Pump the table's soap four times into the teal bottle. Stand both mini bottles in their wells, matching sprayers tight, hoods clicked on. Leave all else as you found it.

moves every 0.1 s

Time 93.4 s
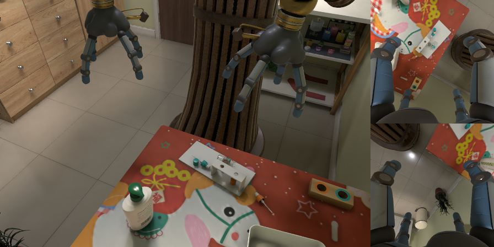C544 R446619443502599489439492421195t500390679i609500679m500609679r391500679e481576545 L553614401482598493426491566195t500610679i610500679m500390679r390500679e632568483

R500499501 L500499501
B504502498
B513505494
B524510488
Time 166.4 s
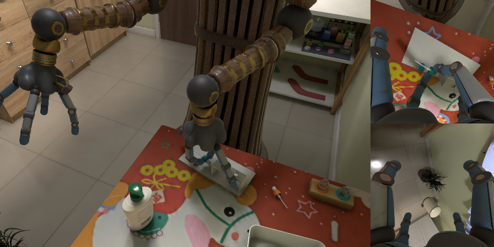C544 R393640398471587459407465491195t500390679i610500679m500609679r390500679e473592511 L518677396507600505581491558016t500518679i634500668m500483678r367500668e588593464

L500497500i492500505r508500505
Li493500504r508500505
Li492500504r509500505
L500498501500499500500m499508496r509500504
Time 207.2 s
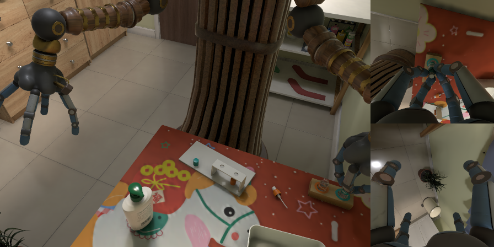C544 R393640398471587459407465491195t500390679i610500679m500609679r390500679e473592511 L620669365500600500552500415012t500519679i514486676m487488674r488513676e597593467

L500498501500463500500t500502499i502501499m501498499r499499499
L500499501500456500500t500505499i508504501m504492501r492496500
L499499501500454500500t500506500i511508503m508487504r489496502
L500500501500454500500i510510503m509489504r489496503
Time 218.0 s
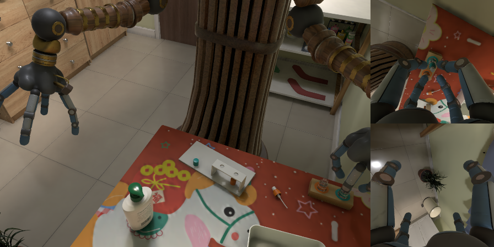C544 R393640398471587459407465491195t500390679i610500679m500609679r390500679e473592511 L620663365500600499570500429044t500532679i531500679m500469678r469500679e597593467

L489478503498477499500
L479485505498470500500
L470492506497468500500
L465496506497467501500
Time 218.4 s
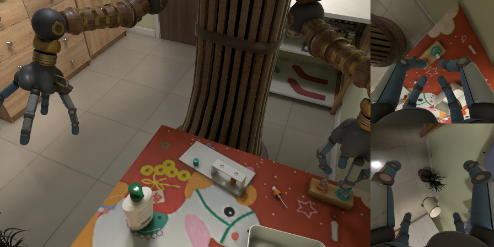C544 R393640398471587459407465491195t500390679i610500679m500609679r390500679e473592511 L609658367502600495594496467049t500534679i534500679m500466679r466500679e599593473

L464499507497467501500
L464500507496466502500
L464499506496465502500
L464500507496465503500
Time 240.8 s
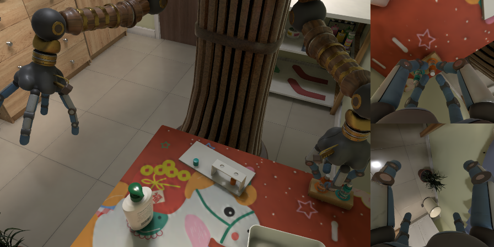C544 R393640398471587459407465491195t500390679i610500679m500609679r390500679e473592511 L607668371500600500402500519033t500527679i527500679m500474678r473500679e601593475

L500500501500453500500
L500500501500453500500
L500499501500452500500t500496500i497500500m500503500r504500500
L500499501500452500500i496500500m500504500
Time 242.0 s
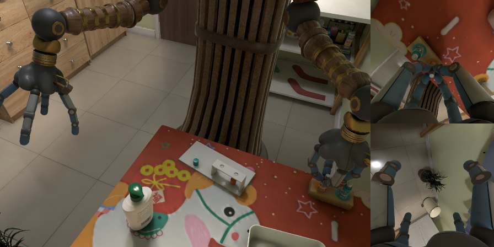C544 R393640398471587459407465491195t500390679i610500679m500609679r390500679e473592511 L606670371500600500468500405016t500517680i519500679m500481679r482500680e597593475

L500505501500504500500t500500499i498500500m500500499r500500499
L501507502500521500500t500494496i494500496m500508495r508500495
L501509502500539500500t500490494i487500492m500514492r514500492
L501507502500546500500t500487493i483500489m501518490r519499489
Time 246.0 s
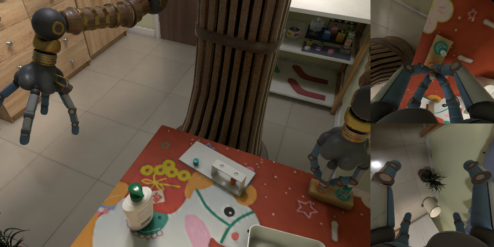C544 R393640398471587459407465491195t500390679i610500679m500609679r390500679e473592511 L606670371500600500569500428018t500518678i517494676m493480677r480507678e653573461

Lt500507500i507501500m501494500r495499500
Lt500510501i511503502m504490501r491496501
Lt500508501i510504503m505492502r493495501
Li505504502m505496501
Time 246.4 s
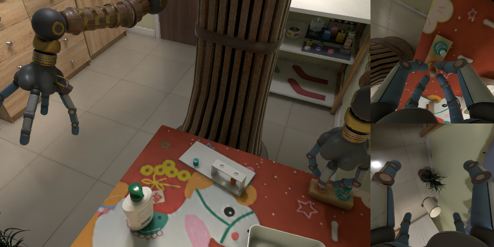C544 R393640398471587459407465491195t500390679i610500679m500609679r390500679e473592511 L607670371500600500569500428036t500528679i527497678m497472678r473503679e653573461

Li502503501m503500501r499497500
Lr499498500
L499494501m501500500
L499485501m501500500
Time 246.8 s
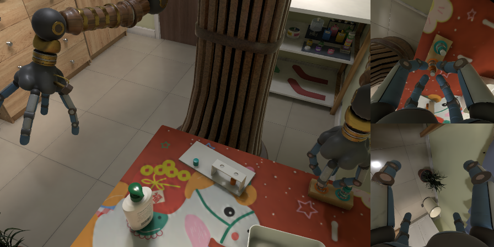C544 R393640398471587459407465491195t500390679i610500679m500609679r390500679e473592511 L606668371500600500569500428036t500528679i527499678m499473679r472500679e653573461

L500479501
L500477501
L499482502
L500491501
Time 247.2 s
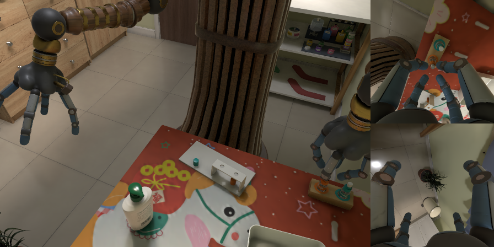C544 R393640398471587459407465491195t500390679i610500679m500609679r390500679e473592511 L606660371500600500569500428036t500528679i527499678m500472679r472500679e655571461

hold
hold
hold
L499499502t500504502i507501503m500496502r494500503
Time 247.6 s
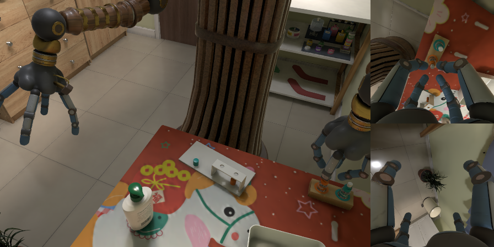C544 R393640398471587459407465491195t500390679i610500679m500609679r390500679e473592511 L606660371500600500569500428036t500528679i527499678m500472679r472500679e656571461

Lt500523507i536501509m500476507r467500508
Lt500551507i579500502m500447507r423500502
Lt500565501i600500483m500430500r403500485
Lt500557493m500440493r414500471
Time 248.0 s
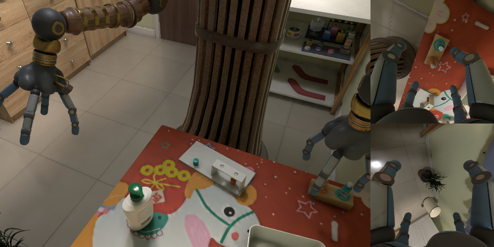C544 R393640398471587459407465491195t500390679i610500679m500609679r390500679e473592511 L606660371500600500569500428152t500586686i613500679m500415686r390500680e656571461

Lt500535492
Li516500489
Li513500490r492500494
hold
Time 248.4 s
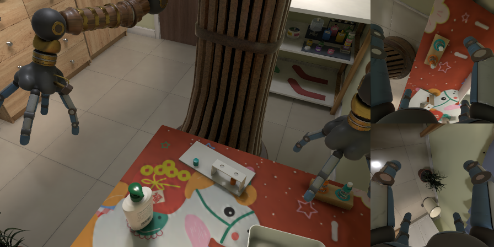C544 R393640398471587459407465491195t500390679i610500679m500609679r390500679e473592511 L606660371500600500569500428195t500610679i642500661m500391679r355500658e656571461

hold
L491500504496501501500t500490500m500506500
L481501507492502503500t500487500m500512500
L473501510489503505500t500488500m500512500
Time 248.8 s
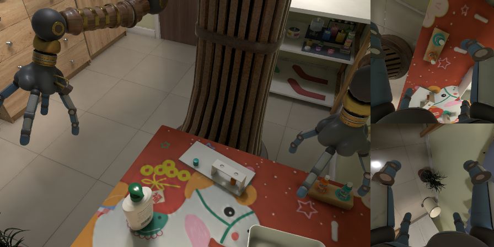C544 R393640398471587459407465491195t500390679i610500679m500609679r390500679e473592511 L601660372497600492568497426180t500600679i646500658m500400679r354500657e656571465

L466500511486504506500t500492500m500511500
L459501513484505506500t500495500m500511500
L454502515483505507500t500496500m500512500
L452502515484505507500t500495500m500512500
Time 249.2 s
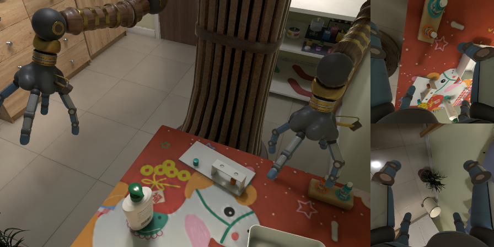C544 R393640398471587459407465491195t500390679i610500679m500609679r390500679e473592511 L582661377486594469563485424160t500593679i646500658m500413679r354500658e655571477

L452502515486505505500t500493500m500512500
L452502515488506504500t500492500m500512500
L452502514491506503500t500492500m500512500
L451502514495505502500t500492500m500512500
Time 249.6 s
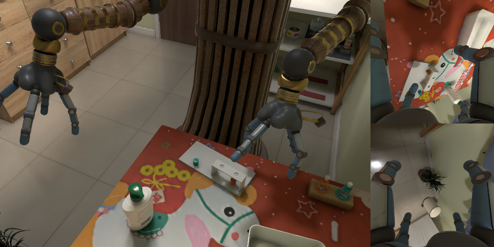C544 R393640398471587459407465491195t500390679i610500679m500609679r390500679e473592511 L560662383478587456557475422136t500583679i646500658m500428679r354500658e650573483

L452502514498505500500t500492500m500512500
L452502513501505499500t500491500m500512500
L451502512504505498500t500491500m500512500
L451501512507505496500t500492500m500512500
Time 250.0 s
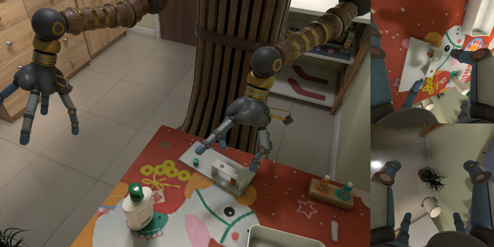C544 R393640398471587459407465491195t500390679i610500679m500609679r390500679e473592511 L538663389477589461551476417111t500572679i646500658m500442679r354500658e639581478

L452501512510506496500t500489500m500512500
L453501512512506496500t500488500m500512500
L456500511513505495500t500488500m500512500
L461500509513504495500t500487500m500513500
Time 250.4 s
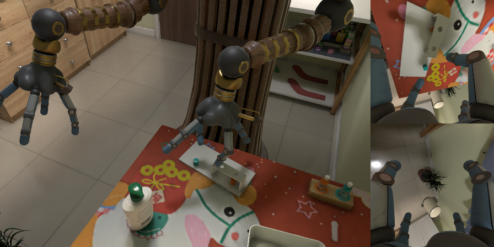C544 R393640398471587459407465491195t500390679i610500679m500609679r390500679e473592511 L518664394481596479542489410083t500558679i646500658m500456679r354500658e619589470

L466501508512503496500t500487500m500513500
L475503506510503497500t500487500m500513500
L484506504508502497500t500487500m500513500
L492508502505501499500t500487499m500506499
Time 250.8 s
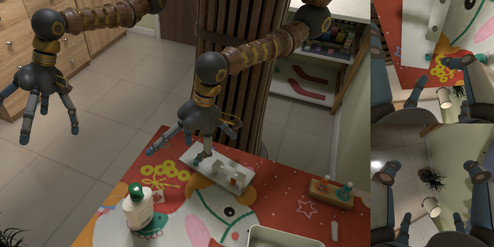C544 R393640398471587459407465491195t500390679i610500679m500609679r390500679e473592511 L508666397486599494539500408051t500541679i646500658m500471680r354500658e602593465

L498509500t500487499m500505499
L500506500500500500500t500487500
Lt500500499m500504499
Lt500497498i498500502m500510496r503500503
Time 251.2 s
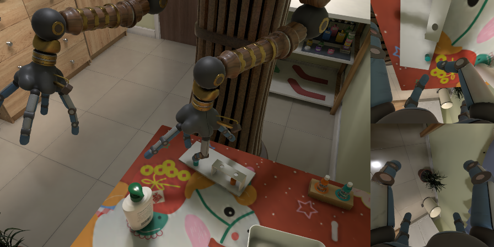C544 R393640398471587459407465491195t500390679i610500679m500609679r390500679e473592511 L508669397486599494538500408037t500531678i646500658m500475678r354500658e600593465

Lt500496500i500500499m500500501r500499500
Lt500494500i499500500m500502499r501500501
Lt500492498i497500503m500506497r503500503
Lt500499500i503500497m500497501r499500499
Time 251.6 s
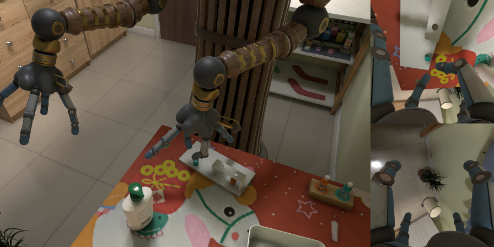C544 R393640398471587459407465491195t500390679i610500679m500609679r390500679e473592511 L508669397486599494538500408024t500524677i641500662m500480676r357500660e600593465

Lt500501501r498500498
hold
Lt500501501
hold
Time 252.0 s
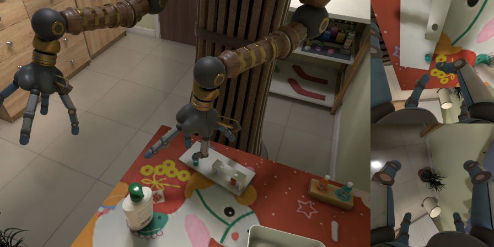C544 R393640398471587459407465491195t500390679i610500679m500609679r390500679e473592511 L508668397486599494538500408032t500526679i645500658m500474679r354500658e600593465

L502500500
hold
hold
L500499501
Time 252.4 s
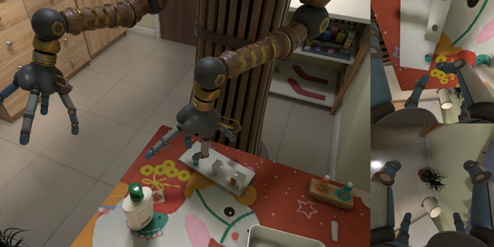C544 R393640398471587459407465491195t500390679i610500679m500609679r390500679e473592511 L508669396486599494539500408032t500526679i645500658m500474679r354500658e600593465

hold
L503504502
L509514503
L512522503
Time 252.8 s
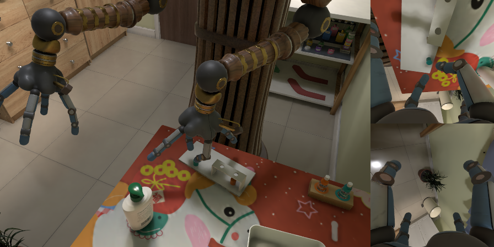C544 R393640398471587459407465491195t500390679i610500679m500609679r390500679e473592511 L510673397486599494539500408032t500526679i645500658m500474679r354500657e601593465

L509525503
L505523502
L501517501
L500510501
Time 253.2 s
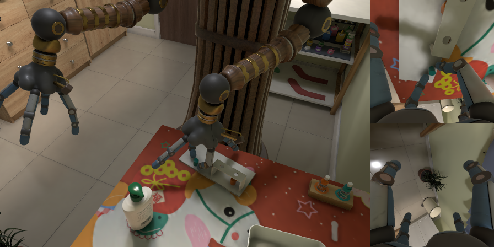C544 R393640398471587459407465491195t500390679i610500679m500609679r390500679e473592511 L512682398486599494539500408032t500526679i645500658m500474679r354500657e602593465

L500503501
hold
Lt500497500m500502500
Lt500495500m500504500
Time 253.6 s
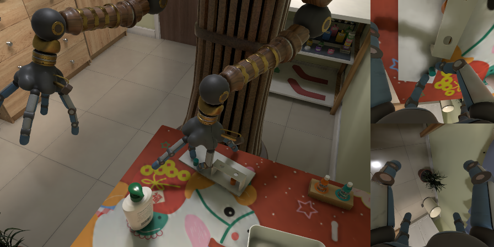C544 R393640398471587459407465491195t500390679i610500679m500609679r390500679e473592511 L512683398486599494539500408030t500524679i645500658m500475679r354500657e602593465

Lt500495500m500505500
Lt500495500m500505500
Lt500495500m500505500
Lt500495500m500505500
